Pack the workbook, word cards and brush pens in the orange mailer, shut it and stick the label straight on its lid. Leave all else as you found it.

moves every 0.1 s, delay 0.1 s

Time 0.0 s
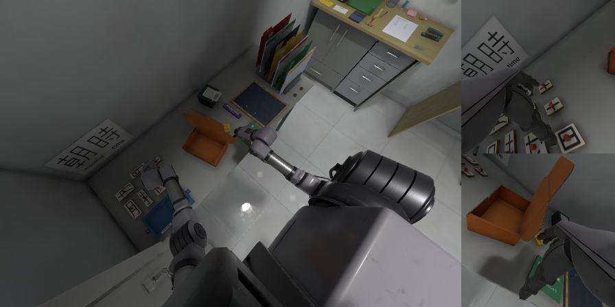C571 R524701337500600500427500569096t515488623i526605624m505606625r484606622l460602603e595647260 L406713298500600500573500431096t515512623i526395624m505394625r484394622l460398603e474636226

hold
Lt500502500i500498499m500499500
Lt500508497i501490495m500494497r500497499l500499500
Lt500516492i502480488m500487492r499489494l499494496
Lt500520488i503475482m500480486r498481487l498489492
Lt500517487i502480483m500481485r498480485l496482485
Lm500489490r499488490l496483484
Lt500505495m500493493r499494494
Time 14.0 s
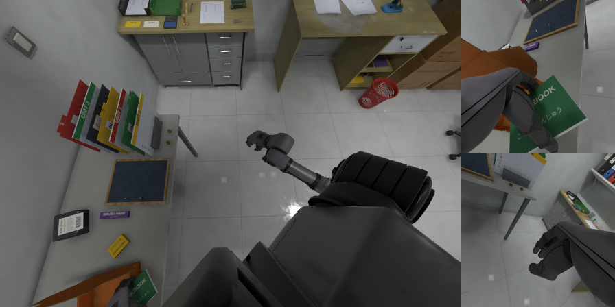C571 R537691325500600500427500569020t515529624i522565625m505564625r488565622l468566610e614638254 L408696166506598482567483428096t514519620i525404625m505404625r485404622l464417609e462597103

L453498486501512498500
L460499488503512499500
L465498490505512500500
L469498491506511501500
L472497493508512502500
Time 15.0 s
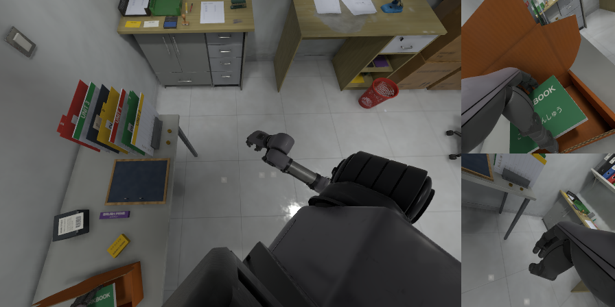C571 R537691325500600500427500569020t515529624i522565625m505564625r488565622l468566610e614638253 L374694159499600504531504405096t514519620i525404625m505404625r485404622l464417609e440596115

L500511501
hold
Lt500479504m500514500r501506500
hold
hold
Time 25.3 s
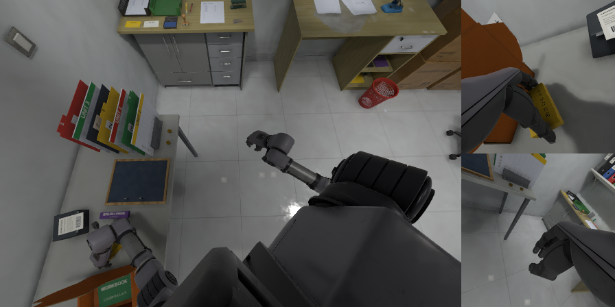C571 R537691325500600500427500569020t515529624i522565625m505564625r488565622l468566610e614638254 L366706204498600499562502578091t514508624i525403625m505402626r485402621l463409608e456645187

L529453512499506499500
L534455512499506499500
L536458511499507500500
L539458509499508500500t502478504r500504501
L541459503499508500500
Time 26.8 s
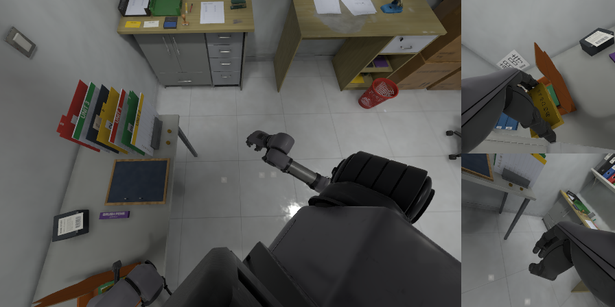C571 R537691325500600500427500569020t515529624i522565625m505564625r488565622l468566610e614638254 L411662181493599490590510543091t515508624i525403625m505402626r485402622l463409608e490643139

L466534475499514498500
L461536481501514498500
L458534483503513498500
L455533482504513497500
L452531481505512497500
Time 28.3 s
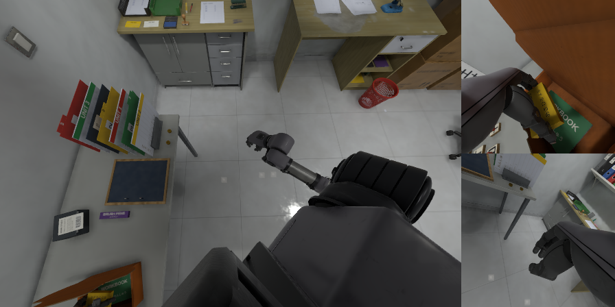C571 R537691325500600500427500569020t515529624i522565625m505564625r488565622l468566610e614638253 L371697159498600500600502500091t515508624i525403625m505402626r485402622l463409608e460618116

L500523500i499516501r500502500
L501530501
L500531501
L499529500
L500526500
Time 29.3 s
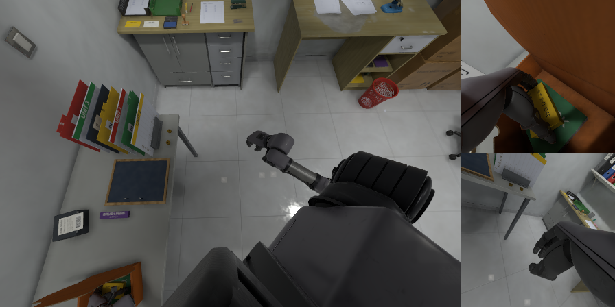C571 R537691325500600500427500569020t515529624i522565625m505564625r488565622l468566610e614638253 L371718159498600500600502500091t515509624i525403625m505402626r485402622l463409608e466635132

L500500499i500499500m500499500r500499500
Lt501500500m500499500r500498500l500498499
Lt500502499i500498500m500497500r500497500l500498499
L500500500500501500500m500498500
Lt500501500i500498500m500497500r500498500l499496499
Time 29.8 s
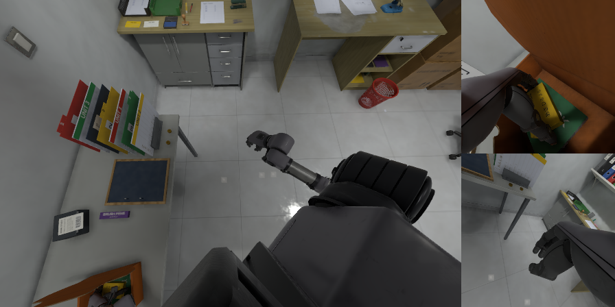C571 R537691325500600500427500569020t515529624i522565625m505564625r488565622l468566610e614638253 L371718159498600500600502500095t515510624i525400625m505400626r484399622l463409608e466634132

Li500498500r500498500l499495498
Lt500498501i500498500l499494497
Ll499494497
Ll499495498
Ll500498499
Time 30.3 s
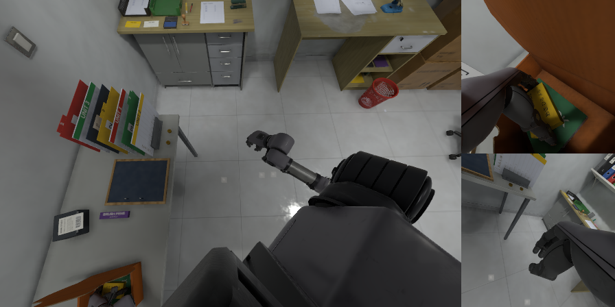C571 R537691325500600500427500569020t515529624i522565625m505564625r488565622l468566610e614638253 L371718159498600500600502500096t515510624i526397625m505397626r484396622l461402605e466634132

Ll500499500
hold
hold
L500485500
L500469500t500497501i500503501r500501500l500499499
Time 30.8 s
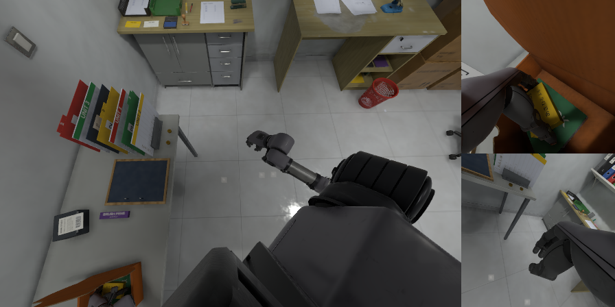C571 R537691325500600500427500569020t515529624i522565625m505564625r488565622l468566610e614638253 L371718159498600500600502500096t515510624i526397625m505397626r484396622l461400604e466634132

L499454498t500493501i499507501m500504500r500505500l500501501
L498449497t500491500i499510500m500507499r501508500l501504502
L493449491t500490500i499510500m500510500r501510500l501505503
L486454482t500490500i499509500m500510500r501510500l501505502
L473471472t500490500i499509500m500511500r501510500
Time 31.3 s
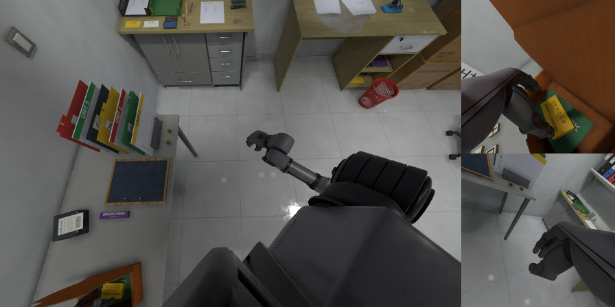C571 R537691325500600500427500569020t515529624i522565625m505564625r488565622l468566610e614638254 L370694156498600500600502500076t515498625i525409626m505406625r485406622l462404606e455609112

L466488468t500489500i499510500m500511500r501510500l501504502
L475498478t500496500i500503500m500507500r501506500l501506503
L491500491t500495500i500501500m500502500r501506500l502509502
Lt500501500i500501500m500501500r500501500l501505501
Lt500498500i500504500m500504500r500503500l501505500
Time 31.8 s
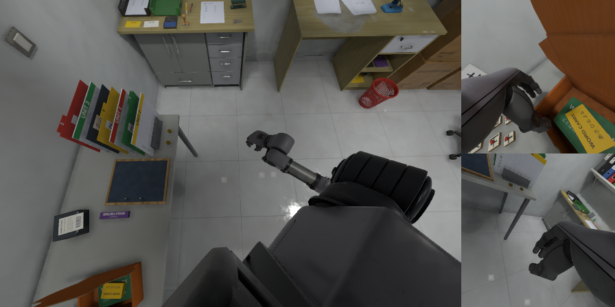C571 R537691325500600500427500569020t515529624i522565625m505564625r488565622l468566610e614638253 L359689146498600500600502499056t515488625i524418626m505417625r486418622l463412609e449602112

Lt500497500i500502500m500502500l501506500
Lt500488498i500505499m500504499
Lt499500500i500501500m500501500l500501500
L500501501t500502500l500501500
hold
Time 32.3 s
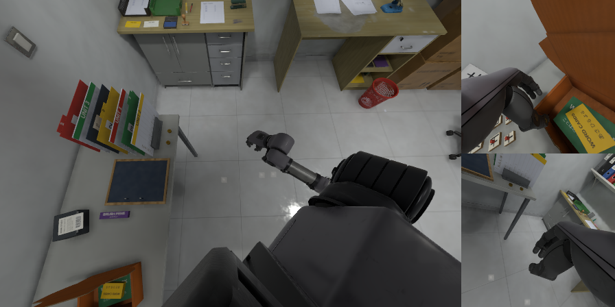C571 R537691325500600500427500569020t515529624i522565625m505564625r488565622l468566610e614638253 L359689146498600500600502500044t515481624i523423625m505421625r486421622l465420609e449602112

hold
hold
B501500501
B507501509
B518503523
B531506540
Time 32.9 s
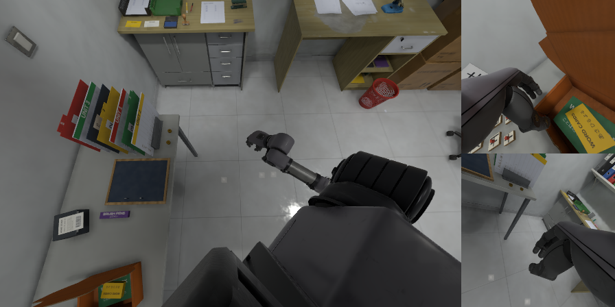C571 R537691325500600500427500569020t515529624i522565625m505564625r488565622l468566610e612638255 L360689146498600500600502500049t515485624i523421626m505421626r486421622l465420609e449603112

B543508554
B551510564
B556511571
B558512574
B555511572
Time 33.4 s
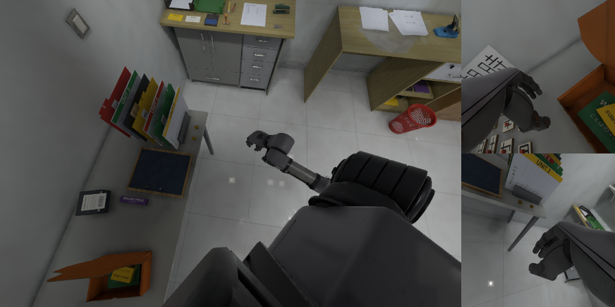C571 R537691325500600500427500569020t515529624i522565625m505564625r488565622l468566610e610638257 L359689146498600500600502500049t515485624i523421626m505421626r486421622l465420609e450603111

L501500499 B551510566
B541508554
B531506540
B518503523
hold
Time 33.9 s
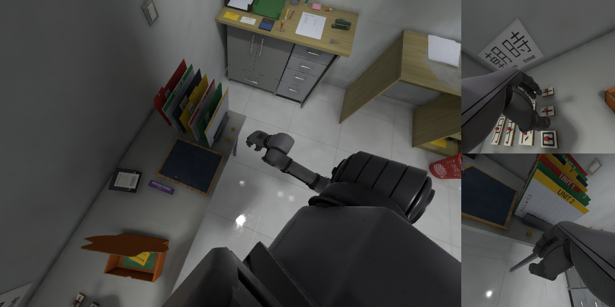C571 R537691325500600500427500569020t515529624i522565625m505564625r488565622l468566610e613638254 L359689146498600500600502499049t515485624i523421626m505421626r486421622l465420609e450603112

hold
hold
hold
hold
hold
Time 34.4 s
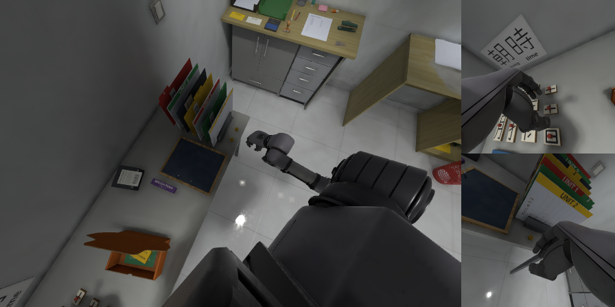C571 R537691325500600500427500569020t515529624i522565625m505564625r488565622l468566610e614638253 L359689146498600500600502500049t515485624i523421626m505421626r486421622l465420609e449603112

hold
L500490521499506500500
L501480541498512499500
L502474553498515499500
L503474551498514499500
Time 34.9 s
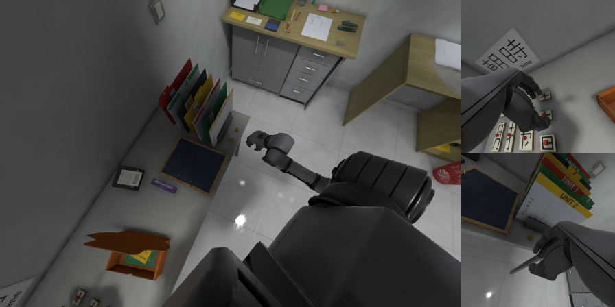C571 R537691325500600500427500569020t515529624i522565625m505564625r488565622l468566610e614638253 L360684157499600499599501489049t515485624i523421626m505421626r486421622l465420609e448602112

L505473550498515499500
L506471549498515499500
L507470548499515500500
L508470547499515500500
L510469547499516499500
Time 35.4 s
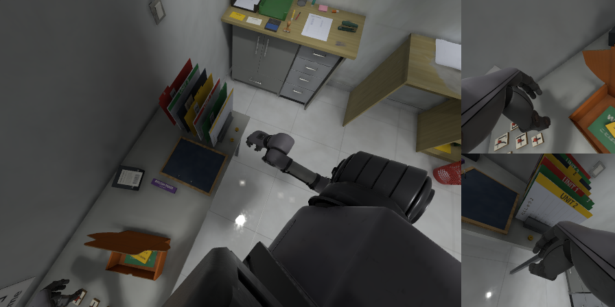C571 R537691325500600500427500569020t515529624i522565625m505564625r488565622l468566610e614638253 L363669182499600496593500463049t515485624i523421626m505421626r486421622l465420609e444605117

L511467547500517499500
L512468545500517500500
L514469544500517500500
L516470546501518500500
L517472546501519500500
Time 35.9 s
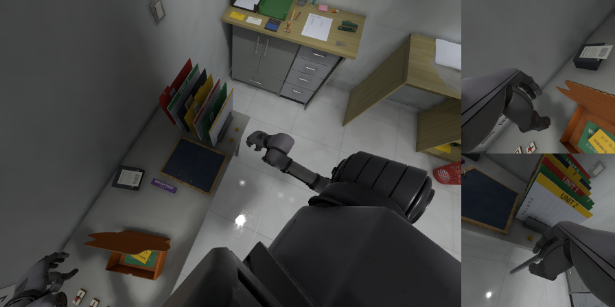C571 R537691325500600500427500569020t515529624i522565625m505564625r488565622l468566610e614638253 L369653206498600495578499437049t515485624i523421626m505421626r486421622l465420609e441616128

L519479544501519499500
L521486543501519499500
L522497541501519499500
L523507540501519499500
L523518538501519499500
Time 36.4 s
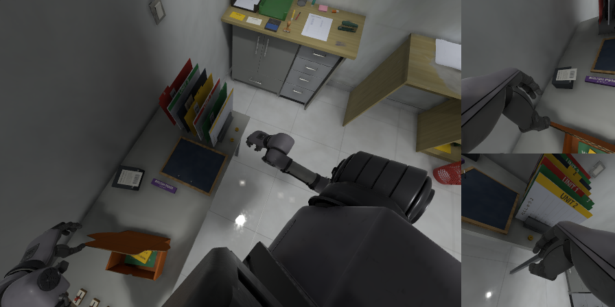C571 R537691325500600500427500569020t515529624i522565625m505564625r488565622l468566610e614638253 L379646228497600498552500415049t515485624i523421626m505421626r486421622l465420609e441631151

L523526537501519500500
L524534535500519500500
L524537534500518500500
L523540533501518499500
L523541532501518499500
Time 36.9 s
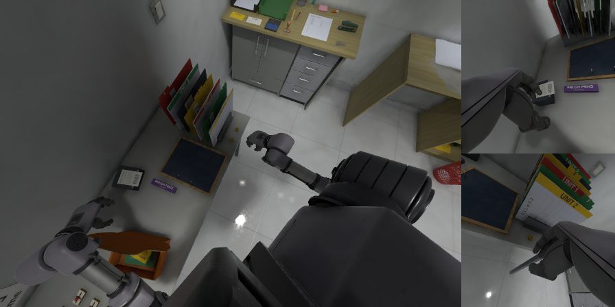C571 R537691325500600500427500569020t515529624i522565625m505564625r488565622l468566610e614638253 L392661247498600500521500402049t515485624i523421626m505421626r486421622l465420609e452643175

L522542530500517500500
L521542531500517500500
L521542531501517499500
L520543530501517499500
L520544529500517500500
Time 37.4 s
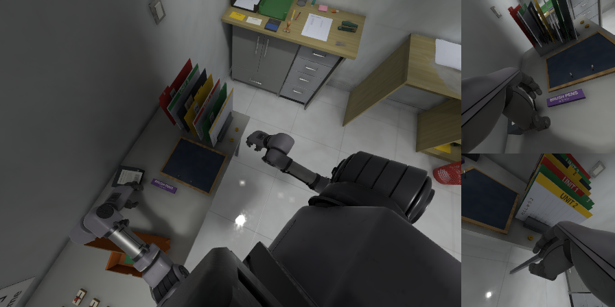C571 R537691325500600500427500569020t515529624i522565625m505564625r488565622l468566610e614638253 L403683263500600501490501401049t515485624i523421626m505421626r486421622l465420609e462646192

L519543528500516500500
L517544525500515500500
L515543521501514499500
L510533513501509500500
L504522505
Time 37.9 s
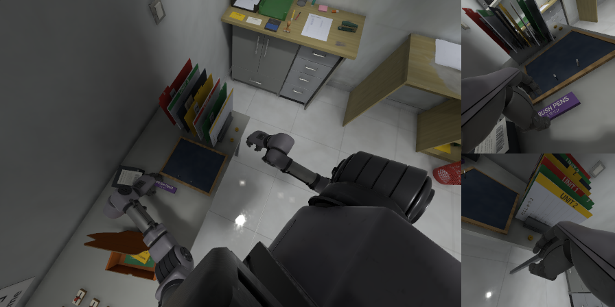C571 R537691325500600500427500569020t515529624i522565625m505564625r488565622l468566610e614638253 L412705276501600502464502407049t515485624i523421626m505421626r486421622l465420609e463643206

L501512501
hold
hold
hold
hold
hold
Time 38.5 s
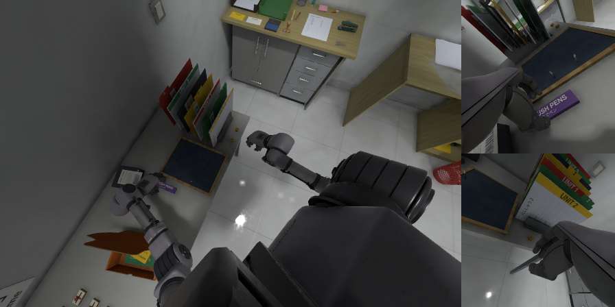C571 R537691325500600500427500569020t515529624i522565625m505564625r488565622l468566610e614638253 L412710277500600502463502407049t515485624i523421626m505421626r486421622l465420609e462642208

L499515500
L499529500
L500531500
L500524500500500500500
L500514500
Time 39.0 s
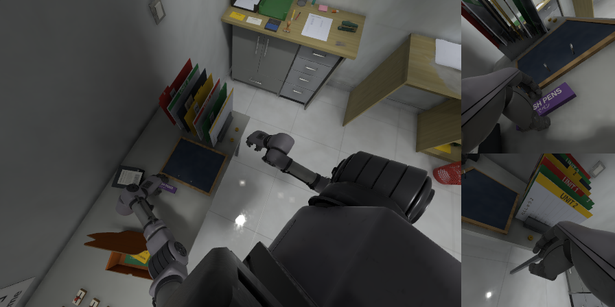C571 R537691325500600500427500569020t515529624i522565625m505564625r488565622l468566610e614638253 L412720277501600502463502407049t515485624i523421626m505421626r486421622l465420609e459639211

hold
hold
Lt499499500i500503500m500502500r500502500l500502500
Lt499495500i499506500m500506500r500505500l501505500
Lt499492500i499509500m500509500r501508500l502508500
Lt499488500m500510500r501510500l502510500
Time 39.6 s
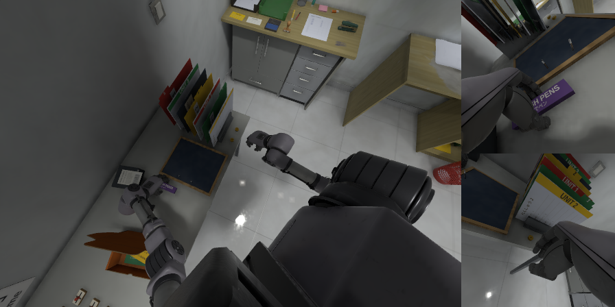C571 R537691325500600500427500569020t515529624i522565625m505564625r488565622l468566610e614638253 L412722277501600501463501407046t516484624i523424626m505423626r487423622l466423609e458638212

Lt500488500i499507500m500506500r500506500l501505500
Lt500495500i499506500m500506500r500506500l501505500
Lt500496499i500504499m500502499r501507500l501506500
Lt501487496i499507497m500503498r500502499
Lt502478494i499510497m500504498r500503499
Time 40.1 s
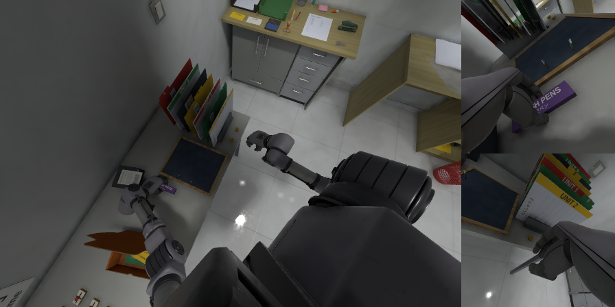C571 R537691325500600500427500569020t515529624i522565625m505564625r488565622l468566610e614638253 L412721277500600501463501407031t515479625i522433626m505433625r488434622l468435609e458638212

Lt502476493r500503499
L501498500t502477494i499511497m500506499r500503499l500501500
L501485501t502478494m500506498
L500469499i499512497r500504499l500501500
L499457495r500503499
